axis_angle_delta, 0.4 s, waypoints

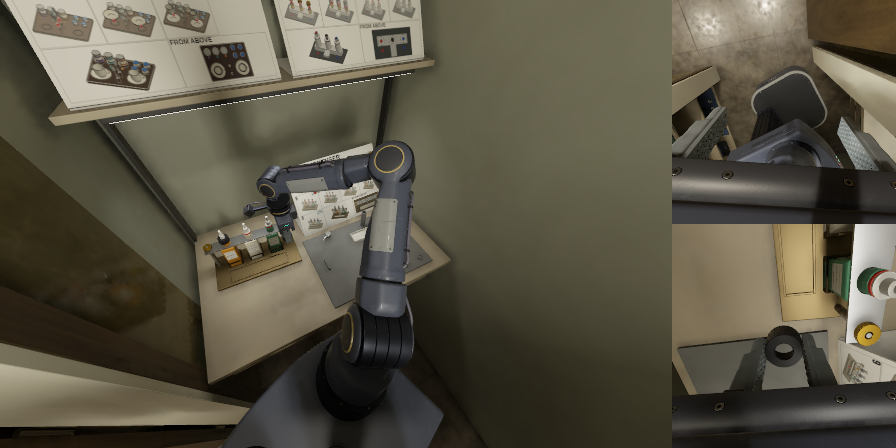R 484 -282 181, 0 0 -100, 93 -37 0, 34. L 169 385 390, 0 0 -100, 82 -57 0, 110. Base. Head -45 48. Camera 26 -56 778, 47 -47 -75, -71 -70 0

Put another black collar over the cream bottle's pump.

right position: 5.6 3.4 2.6; rotation: 0.01 -0.01 1.00 41.0; gripper: 0.0
left position: 0.0 0.0 0.0
base: 0.0 0.0 0.0
